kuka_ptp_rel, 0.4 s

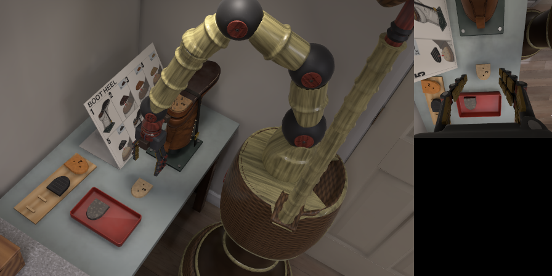R joints -15 14 41 105 1 19 -69, 463 121 137, 1 1 -100, -99 10 -1, 83. Torso joints 246. Camera 101 928 1372, 14 -63 -76, -90 -39 16

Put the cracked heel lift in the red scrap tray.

PTP_REL {A1 3.90, A2 -10.47, A3 -5.61, A4 5.15, A5 -0.08, A6 10.98, A7 -3.80}
